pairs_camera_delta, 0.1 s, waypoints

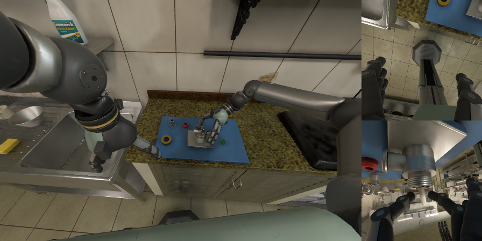R 108 45 624, -76 62 20, 39 67 -64, 22, tips 0 -21 145, 23 86 142, 0 19 146, -23 86 142. L -138 98 325, 0 67 74, 99 -8 7, 126, tips 0 76 145, 23 -74 147, 0 -74 147, -23 -74 147. Base. Camera 609, 0 -67 -74

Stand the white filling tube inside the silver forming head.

R: position x=+0 y=-5 z=-6 rotation rx=+2.9 ry=+5.9 rz=-5.4 grip=+14 thumb thumb_x=+0 thumb_y=-6 thumb_z=+0 index index_x=+0 index_y=+15 index_z=-11 middle middle_x=+0 middle_y=+7 middle_z=+0 ring ring_x=+0 ring_y=+15 ring_z=-11 | L: position x=-1 y=+0 z=+0 rotation rx=+0.1 ry=+0.0 rz=+0.0 | base forward=+0 left=+0 turn_left=+0.0
